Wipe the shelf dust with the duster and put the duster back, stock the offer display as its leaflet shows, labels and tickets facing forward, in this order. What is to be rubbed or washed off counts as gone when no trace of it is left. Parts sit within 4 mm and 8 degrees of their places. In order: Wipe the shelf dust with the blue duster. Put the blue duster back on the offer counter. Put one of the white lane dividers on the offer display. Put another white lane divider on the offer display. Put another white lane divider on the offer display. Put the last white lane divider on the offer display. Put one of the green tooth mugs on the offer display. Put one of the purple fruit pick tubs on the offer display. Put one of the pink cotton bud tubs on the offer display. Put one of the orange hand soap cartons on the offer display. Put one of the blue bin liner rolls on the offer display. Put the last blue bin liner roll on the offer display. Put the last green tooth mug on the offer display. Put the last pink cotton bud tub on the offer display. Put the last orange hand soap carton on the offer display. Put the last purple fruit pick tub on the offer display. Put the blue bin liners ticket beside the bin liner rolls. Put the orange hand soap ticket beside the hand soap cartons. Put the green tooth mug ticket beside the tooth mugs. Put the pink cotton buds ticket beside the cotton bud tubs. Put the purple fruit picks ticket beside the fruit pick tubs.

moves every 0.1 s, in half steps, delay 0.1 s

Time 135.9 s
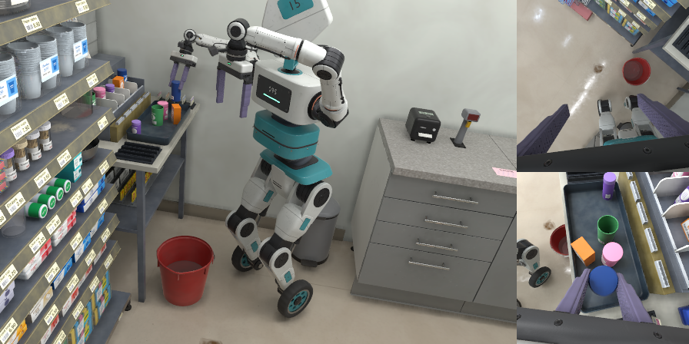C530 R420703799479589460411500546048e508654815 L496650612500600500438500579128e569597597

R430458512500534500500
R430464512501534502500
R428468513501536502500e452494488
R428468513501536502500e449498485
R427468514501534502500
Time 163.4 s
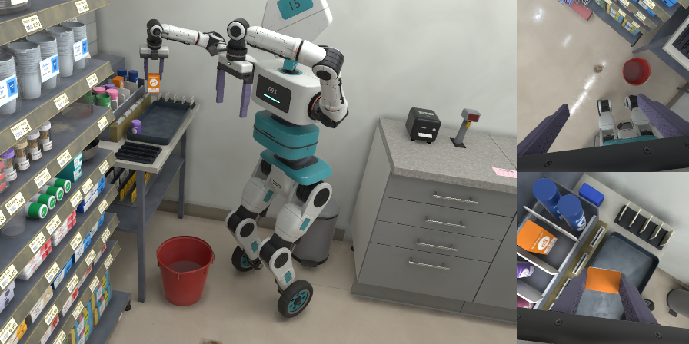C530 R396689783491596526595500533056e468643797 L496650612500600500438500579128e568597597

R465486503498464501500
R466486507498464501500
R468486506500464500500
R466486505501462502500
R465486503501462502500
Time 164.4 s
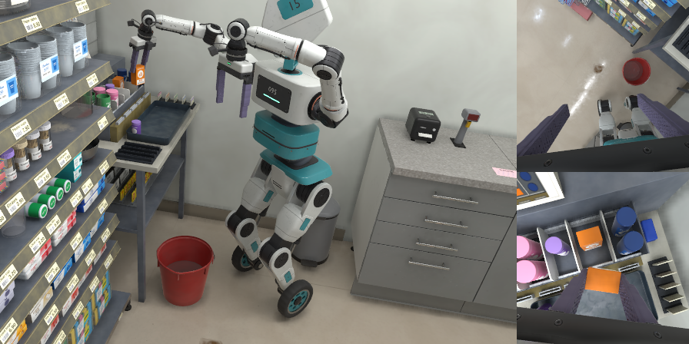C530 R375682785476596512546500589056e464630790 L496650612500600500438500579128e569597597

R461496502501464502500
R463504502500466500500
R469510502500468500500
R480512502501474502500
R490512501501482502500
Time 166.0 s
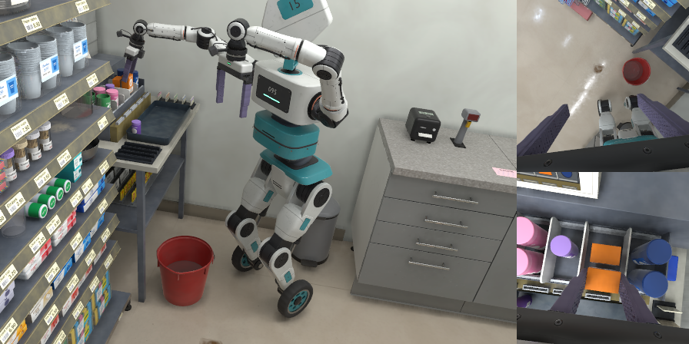C530 R364698785473596503513500599056e458636785 L496650612500600500438500579128e569597597

R500520500500500500511
R500510500
hold
hold
hold
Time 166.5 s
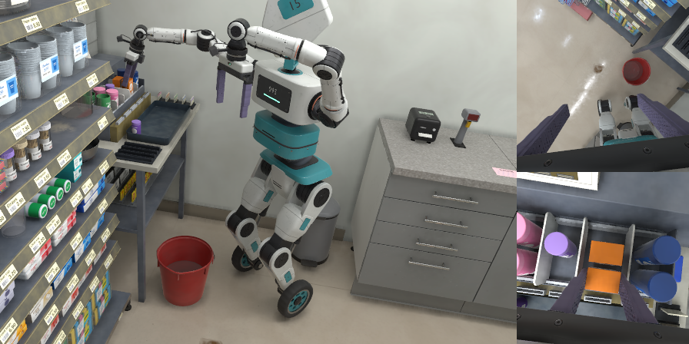C530 R364701785473596504513500599064e457637785 L496650612500600500438500579128e569597597

hold
hold
hold
hold
R500470500
R501442496500502500489
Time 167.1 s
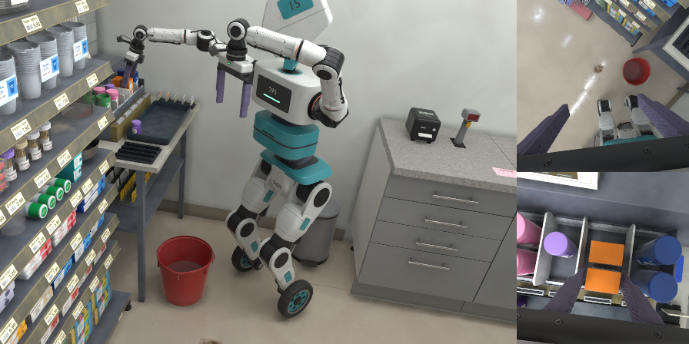C530 R364702786473596503513500599067e457637785 L496650612500600500438500579128e569597597

R506448481500514500500
R515472468501528497500
R520492458501536497500
R522504451499536498500
R522508451499536498500
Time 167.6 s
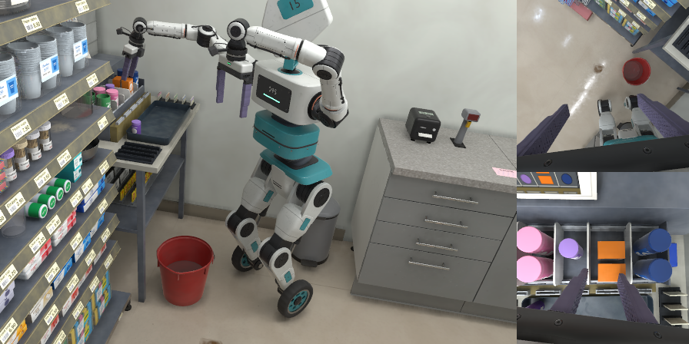C530 R367692778475596509534500594056e458631783 L496650612500600500438500579128e569597597

R520512451499538496500
R520514451497538497500
R520516453497536499500
R521516455497536499500
R519516456497536497500
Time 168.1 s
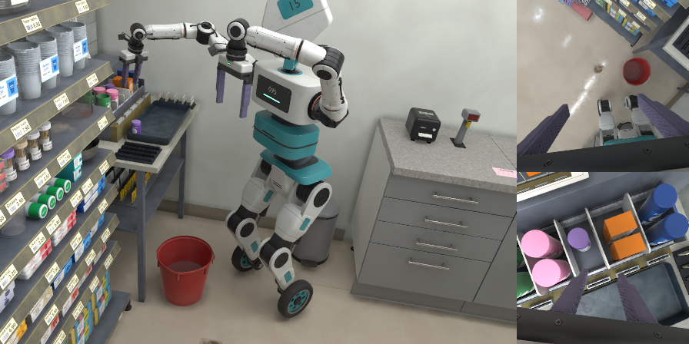C530 R373696764481597516565500576056e456626777 L496650612500600500438500579128e569597597

R519516456497536497500
R519518456497538499500
R519518456497538499500
R519518456497536499500
R519518456497536499500e487500475
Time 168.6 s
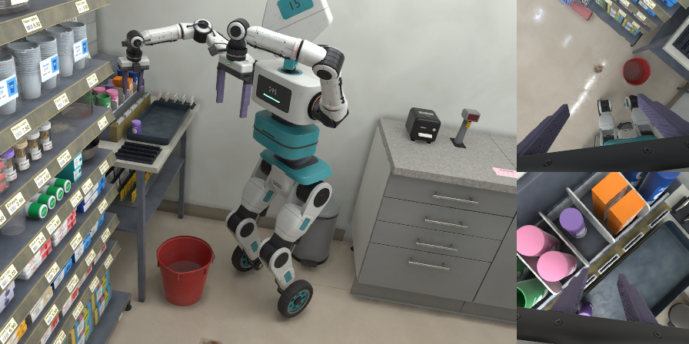C530 R379700752490598520588500548056e453623769 L496650612500600500438500579128e569597597

R519520456497536499500
R517522456497536499500
R517520455496536501500
R519520454496538501500
R520522453497538499500
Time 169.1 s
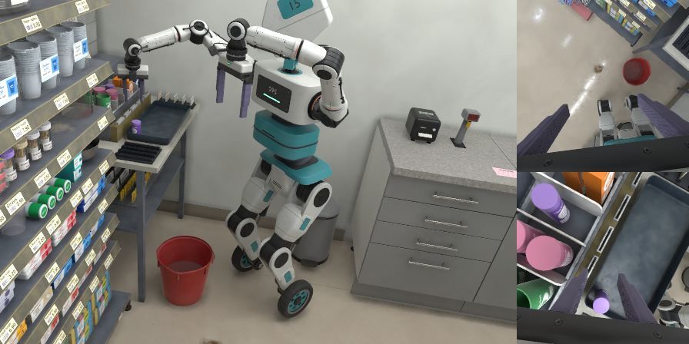C530 R384706739497598520599500514056e450623761 L496650612500600500438500579128e569597597

R519526454497536499500
R519528454498536501500
R519528456498534501500
R518528458496532501500
R511526469496526501500
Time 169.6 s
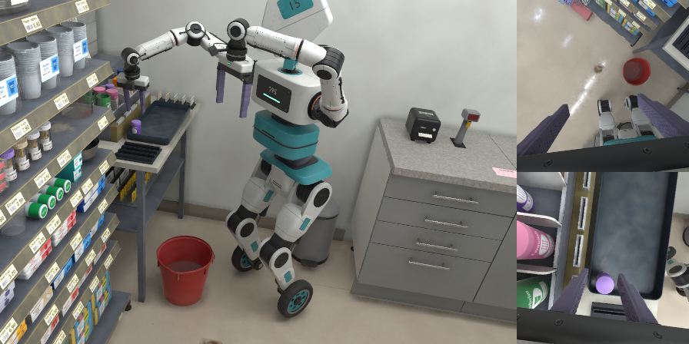C530 R389713728503598519598500483056e447624753 L496650612500600500438500579128e569597597

R506520481498516501500
R504510492500508500500
hold
R500500500
hold
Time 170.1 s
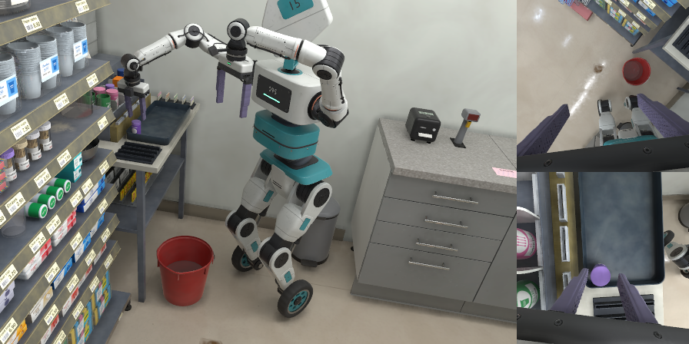C530 R391717723506598517595500469056e446625750 L496650612500600500438500579128e569597597

R498502501
R496514501
R494526502498500501500
R496530501
R498530501
R500524500
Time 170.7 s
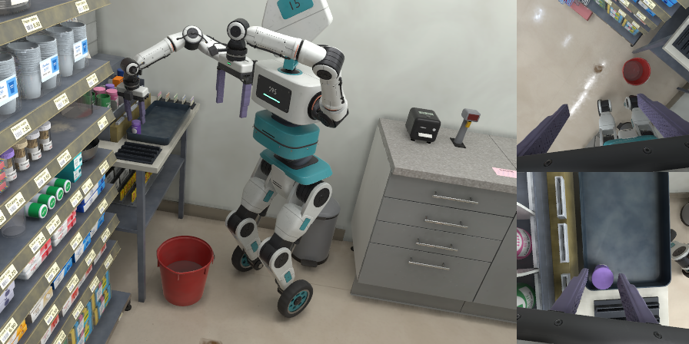C530 R390723723505599516595500469056e445627750 L496650612500600500438500579128e569597597

R499516498
R500508500
R500502500
hold
R500500500500500500481
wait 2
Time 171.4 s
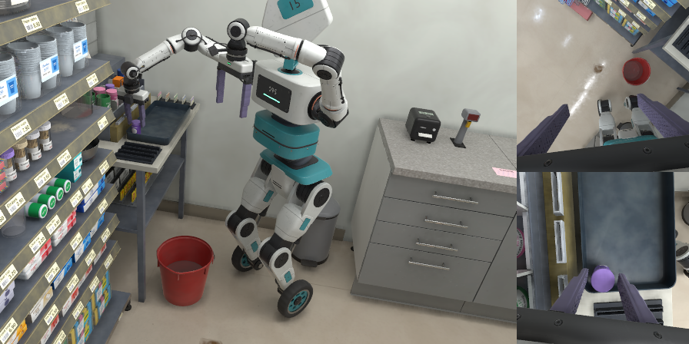C530 R390726723505599516595500469056e444629749 L496650612500600500438500579128e569597597

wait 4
R500500500500500500496
hold
hold
R500470500
R500440500500498500500
